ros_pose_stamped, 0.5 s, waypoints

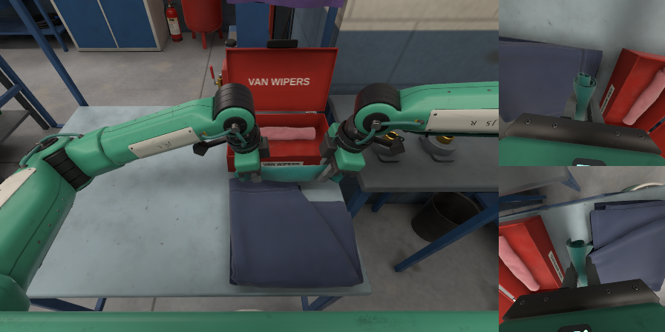R 482 -182 124, 7 21 -98, -100 -1 -7, 16. L 483 -19 124, 8 -21 -97, 100 1 8, 19. Base. Head 0 50. Camera 132 -1 576, 64 0 -77, 0 -100 0
right_pose: {position: {x: 0.4821, y: -0.1823, z: 0.1237}, orientation: {x: -0.708, y: 0.698, z: 0.047, w: 0.099}}
right_gripper: {position: 0.0158}
left_pose: {position: {x: 0.4828, y: -0.0189, z: 0.1239}, orientation: {x: 0.703, y: 0.702, z: -0.045, w: 0.103}}
left_gripper: {position: 0.0194}
base: {forward: 0.0000, left: 0.0000, turn_left: 0.000}
head: {pan: -0.001, tilt: 0.874}

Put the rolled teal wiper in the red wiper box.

right_pose: {position: {x: 0.6554, y: -0.1826, z: 0.1123}, orientation: {x: -0.709, y: 0.695, z: 0.033, w: 0.114}}
right_gripper: {position: 0.0148}
left_pose: {position: {x: 0.6555, y: -0.0205, z: 0.1099}, orientation: {x: 0.701, y: 0.702, z: -0.032, w: 0.121}}
left_gripper: {position: 0.0175}
base: {forward: -0.0001, left: 0.0000, turn_left: 0.000}
head: {pan: -0.001, tilt: 0.873}
